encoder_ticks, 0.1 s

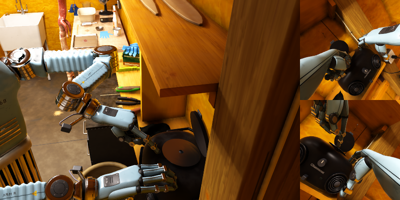R joints 73 36 -73 75 21 -7 63, 682 97 118, 36 37 -86, 60 61 52, 108, tips 16 23 126, 25 155 128, 7 155 127, -11 156 122, -28 156 103. L joints 76 59 -64 119 35 -100 92, 565 173 158, 16 8 -98, -90 -39 -17, 0, tips 34 -119 85, 32 -167 127, 6 -63 69, -9 -58 63, -22 -57 57. Torso joints 740. Camera 938 -297 740, -46 69 -56, 83 55 0
2879,2463,1217,2899,2283,1965,2760,108,16,23,126,25,155,128,7,155,127,-11,156,122,-28,156,103,2907,2717,1322,3402,2443,914,3094,0,34,-119,85,32,-167,127,6,-63,69,-9,-58,63,-22,-57,57,740

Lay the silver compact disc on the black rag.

2891,2463,1196,2893,2295,1965,2763,101,16,23,126,25,145,131,7,155,127,-11,156,122,-28,156,103,2908,2758,1337,3418,2475,967,3030,0,34,-118,85,32,-168,126,6,-62,69,-10,-58,64,-21,-57,57,740
